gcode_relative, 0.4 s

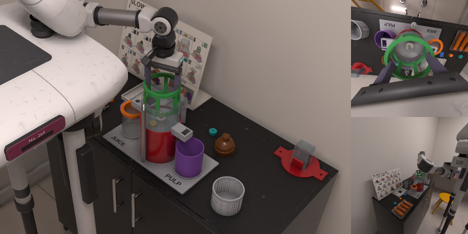R 567 -2 293, 0 0 -100, -35 94 0, 84. Base. Camera -380 -844 1267, 58 48 -66, 67 -74 5

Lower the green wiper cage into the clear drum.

G91 G1 X0.3 Y0.0 Z-49.9 A0.0 B0.0 C0.0 S89.0
